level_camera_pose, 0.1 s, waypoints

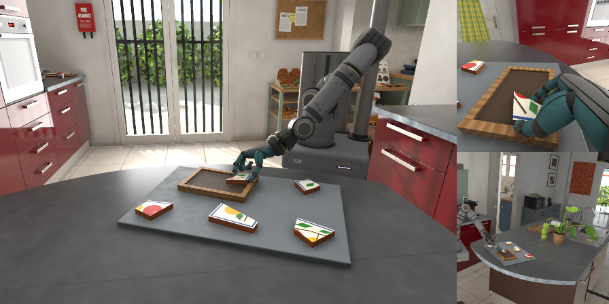R 44 361 778, -38 71 -60, -85 0 53, 23, tips 14 15 104, 12 64 105, 5 37 53. Base. Camera 401, 0 35 94, 100 -1 0
R511590444462571440415500553023t500500500i500500500m500500500 B500500500

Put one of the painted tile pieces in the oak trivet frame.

R511590444462570440415499553008t499503500i501497500m500500501
